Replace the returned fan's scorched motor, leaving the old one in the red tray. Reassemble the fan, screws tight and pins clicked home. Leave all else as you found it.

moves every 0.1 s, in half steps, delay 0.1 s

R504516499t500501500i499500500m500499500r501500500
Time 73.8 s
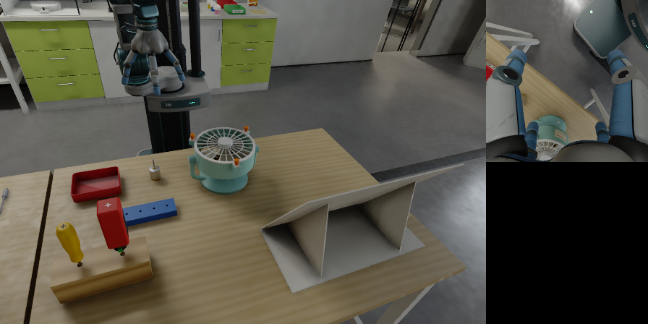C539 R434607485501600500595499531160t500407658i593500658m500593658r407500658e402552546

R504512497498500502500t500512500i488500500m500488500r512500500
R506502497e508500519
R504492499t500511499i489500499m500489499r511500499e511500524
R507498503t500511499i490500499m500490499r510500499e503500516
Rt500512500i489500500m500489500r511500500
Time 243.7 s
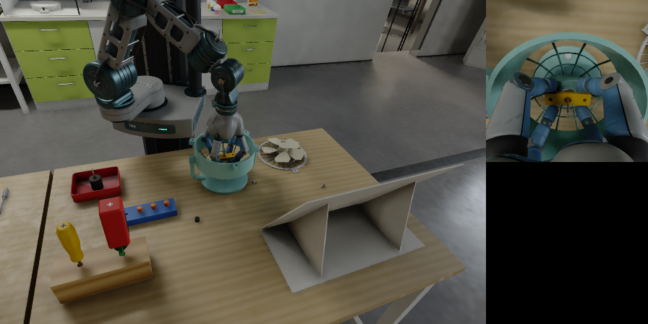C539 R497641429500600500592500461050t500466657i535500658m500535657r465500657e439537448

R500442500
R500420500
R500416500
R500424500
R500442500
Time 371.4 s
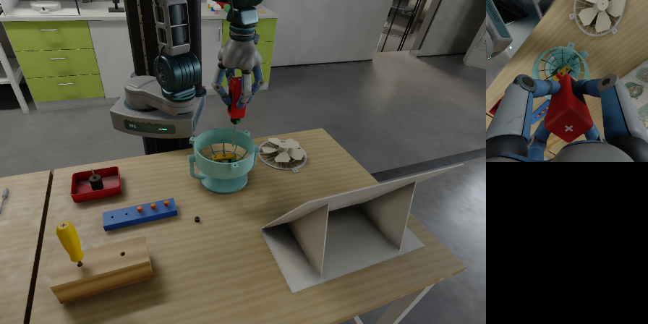C539 R504594432500600500537501407035t500472656i529500657m500526657r475500657e451529481

hold
hold
hold
R500504498
R501510496
R502514498
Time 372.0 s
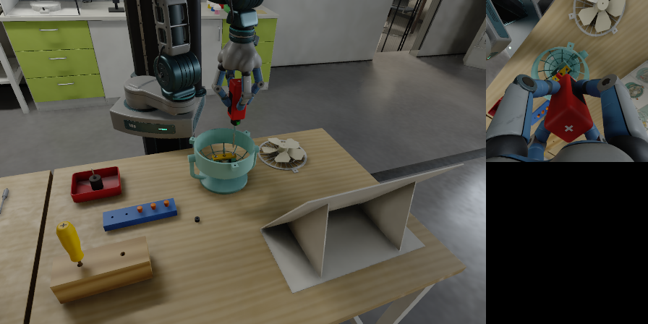C539 R504595432500600500537500407035t500472656i529500657m500526657r475500657e451529481

R500512500
R498512500
R498512500
R500512500
R500512500
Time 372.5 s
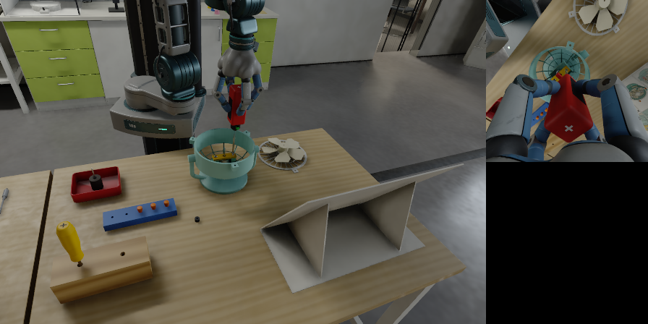C539 R504599431500600500537500407035t500472656i529500657m500526657r475500657e451529481

R500514500
hold
hold
hold
hold
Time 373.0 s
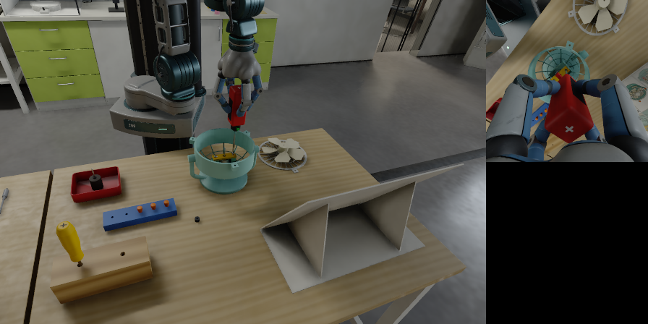C539 R504599431500600500537500407035t500472656i529500657m500526657r475500657e451529480

hold
hold
Rt500521490i467500482m500466480r531500482
hold
hold
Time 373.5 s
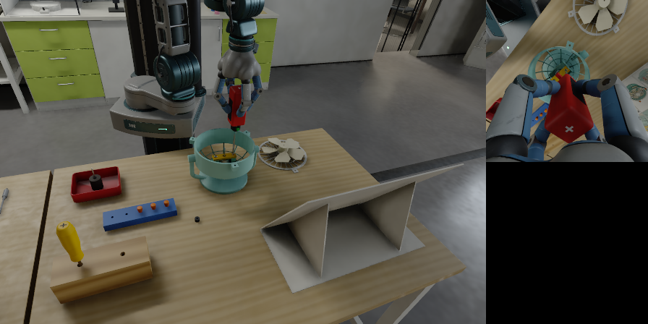C539 R504599431500600500537500407035t500472656i529500657m500526657r475500657e452529480

R500512500
hold
R498512500
hold
R500512502
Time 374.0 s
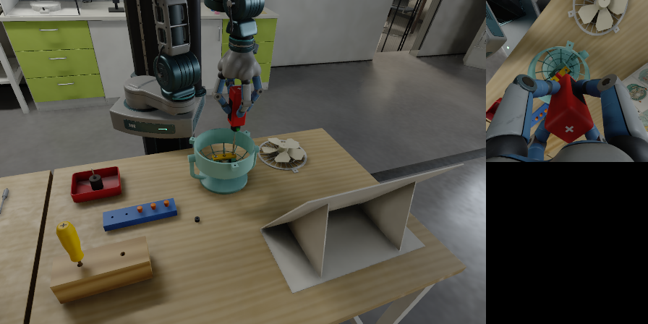C539 R504599431500600500537500407035t500472656i529500657m500526657r475500657e451529480

hold
R500512500
R498514500
hold
hold
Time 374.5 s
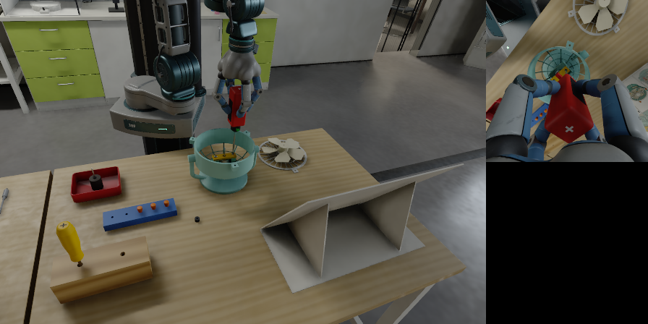C539 R504600431500600500537500407035t500472656i529500657m500526657r475500657e451529481

R500512500
hold
R500512500
R500514500
hold
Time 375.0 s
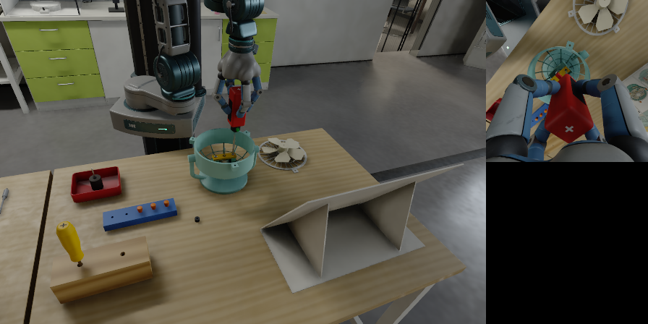C539 R504600431500600500537500407035t500472656i529500657m500526657r475500657e451529480

hold
hold
hold
hold
R500512502
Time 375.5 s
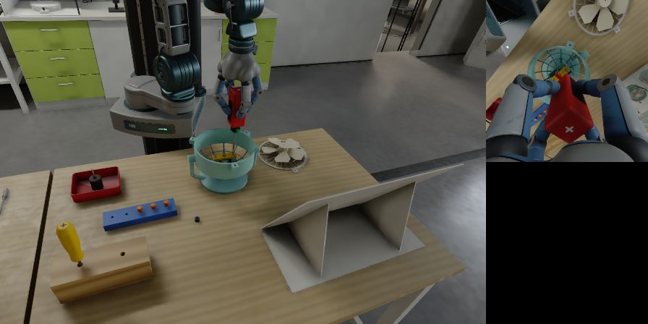C539 R504600431500600500538500408035t500472656i529500657m500526657r475500657e451529480

hold
hold
R500486502
R497456496
R483428477498504498500
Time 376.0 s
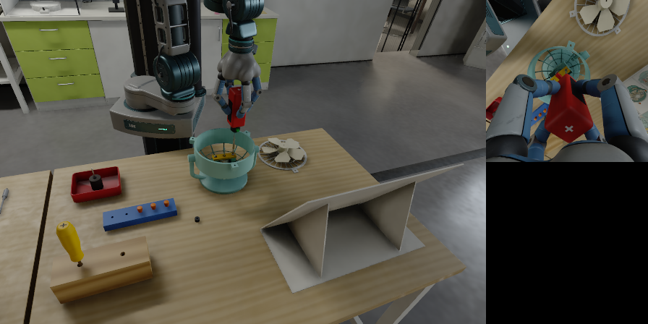C539 R504600431500600501539501408035t500472656i529500657m500526657r475500657e451529480

R466424454
R453452428
R444480411
R439496406
R437498406
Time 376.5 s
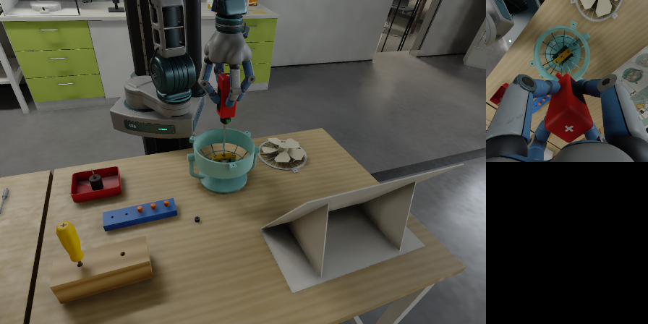C539 R495586417500600500538499407035t500472656i529500657m500526657r475500657e450529474

R437500406
R439502406
R439508408e502504436
R439514408500502500500e504508438
R441518410e499510435
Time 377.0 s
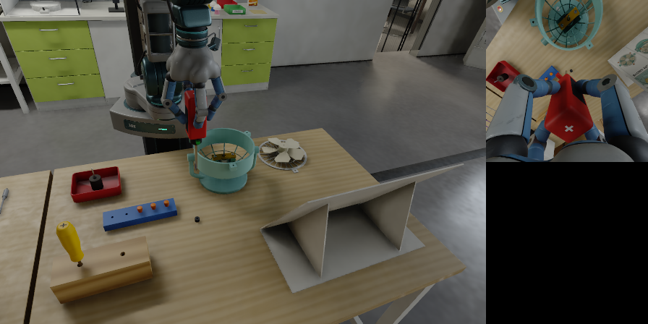C539 R478587392500600500537500407035t500472656i529500657m500526657r475500657e449530457

R441520410e492514430
R439522410e486518427
R441524410e483524424
R443524409
R444522413
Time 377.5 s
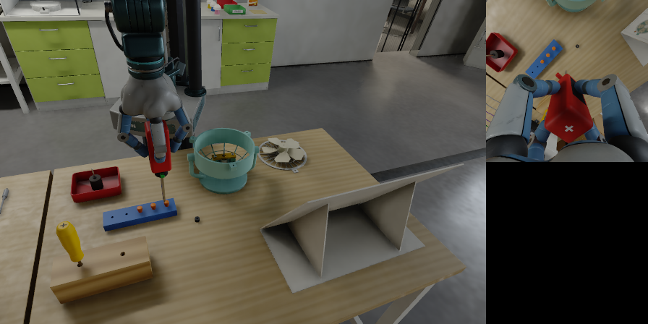C539 R462594368500600501537501407035t500472656i529500657m500526657r475500657e446534438

R456518431
R468512449e472524450
R478508460e454518454
R476508460e451518459
R472512461e475520466
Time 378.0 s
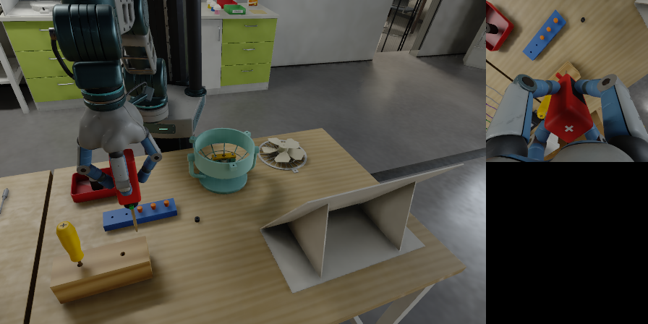C539 R452598350500600500537500407035t500472656i529500657m500526657r475500657e438542420

R475512464e496526468
R484506472e499524474
R491502485e497514486
Re497502496
hold
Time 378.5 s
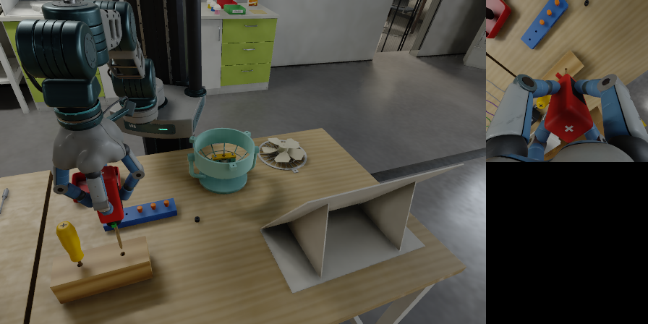C539 R446601342500600500537500407035t500472656i529500657m500526657r475500657e435548412

hold
hold
R498508498
R500520498500502500500
R500526500e493496504
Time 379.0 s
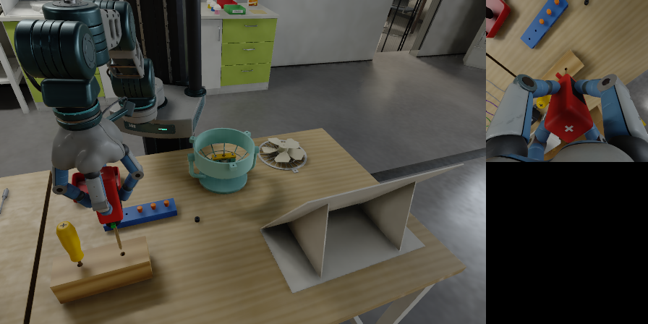C539 R446602342500600500537500407035t500472656i529500657m500526657r475500657e434547413

R500522502
R496520503
R498526500
R498538500500500498500
R494548503499500496500
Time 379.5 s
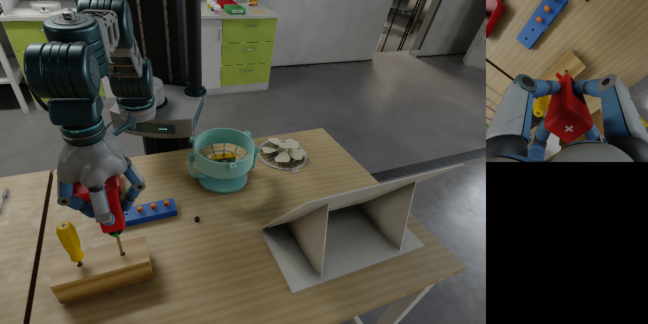C539 R446609342500600500536500407035t500472656i530500657m500526657r475500657e433547413

R494544503
R496538503
R500528500500500498500
R500520500
R498508500
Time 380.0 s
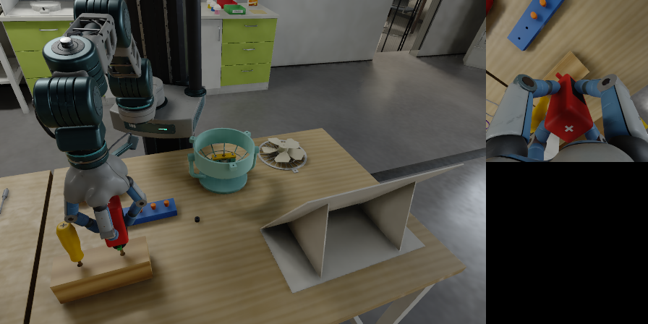C539 R445620342502600500536499407035t500472656i529500657m500526657r475500657e432546413

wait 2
R500500500t500511496i482500493m500482492r517500492
Rt500499500i500500501m500499500r499500500
Rt500498500i502500500m500502500r498500500
Rt500496500i504500500m500504500r496500500
Rt500493500i507500499m500510499r490500500
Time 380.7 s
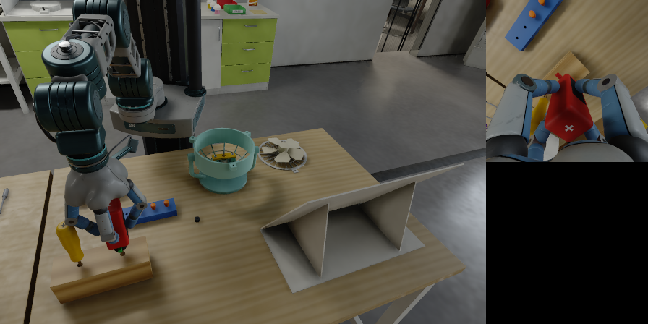C539 R445621342503600499536499407039t500470657i531500658m500528658r473500657e431547413

Rt500492500i507500499m500510499r490500500
Rt500496501i503500500m500506500
Rr497500500
hold
hold
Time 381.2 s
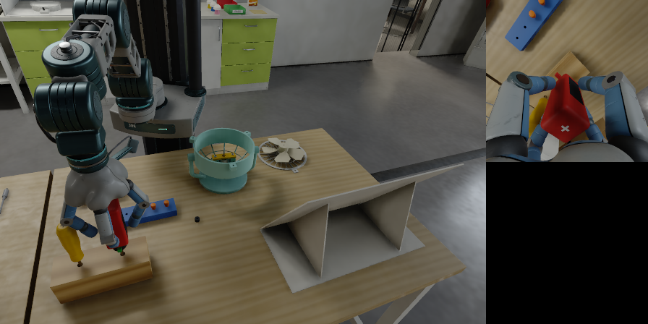C539 R445622342503600499536499407056t500462658i537500657m500537657r463500657e431547413

hold
R500474500500500502500
R500444500501500504500
R500416502501498504500
R503406504
R516422519500490502500
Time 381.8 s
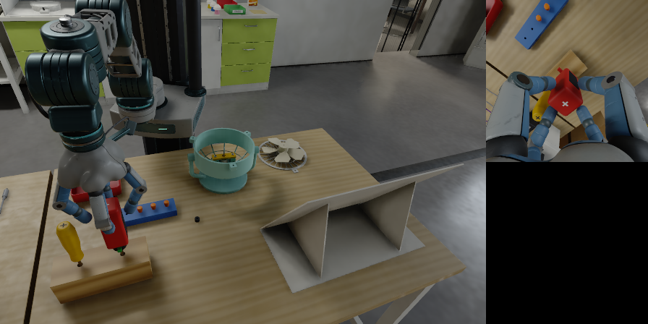C539 R445609342500600500536499407056t500462658i537500657m500537657r463500657e432546414

R532452537500480500500t500507500i494500500m500494500r505500500
R549478553500470500500t500513500i488500500m500488500r511500500e524466548
R557498564500464500500t500513500i488500500m500488500r511500500
R563516571502464502500t500512500i488500500m500488500r511500500
R561530570502464502500t500506500i495500500m500495500
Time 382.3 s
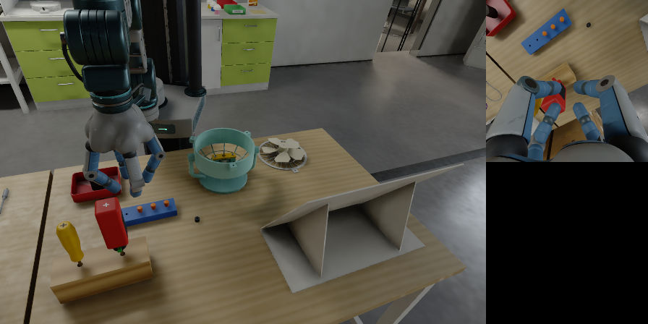C539 R456601355500600499557499418032t500475658i526500658m500527658r473500657e436540423

R557548564500464500500t500504500i495500500m500495500
R555564561500466500500i499500499m500499499
R550572559502468500500t500504498i494500498m500494498r504500498
R550576557502468500500t500500499i498500500m500498500r503500500
R547578554500468500500t500499500
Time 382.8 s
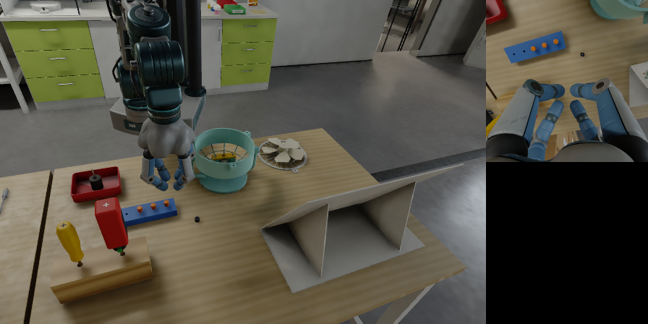C539 R471616371500600500580500440018t500482657i519500657m500519657r479500656e441534434

R545576550500470500500
R534568540500476500500
R524562530500482498500
R516562519500490498500
R511564512
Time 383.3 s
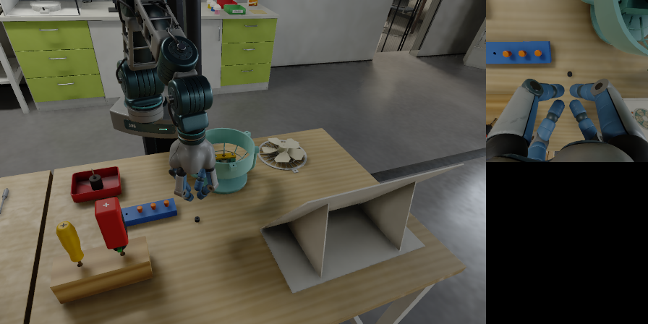C539 R480635382500600500591500459020t500481657i519500657m500520657r481500657e446535436

R505560507
R502548502
R500526500
hold
hold
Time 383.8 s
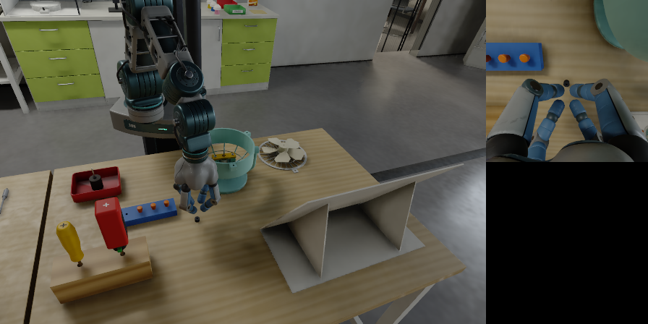C539 R482647383500600500591500459020t500481657i519500657m500520657r481500657e450538431

hold
R498524500
R498548500
R498556498
R498550498
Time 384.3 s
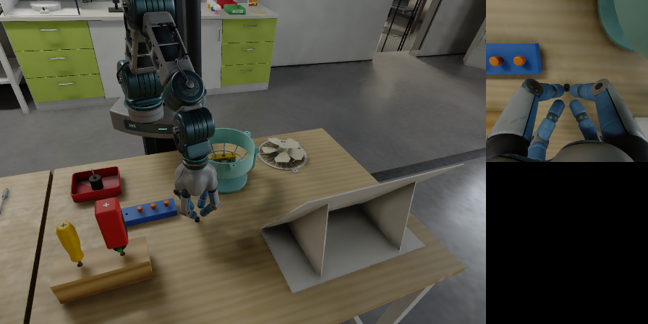C539 R481653383500600500591500459020t500481657i519500657m500520657r481500657e451539429

R498538500
R500524500
R500512500
hold
hold
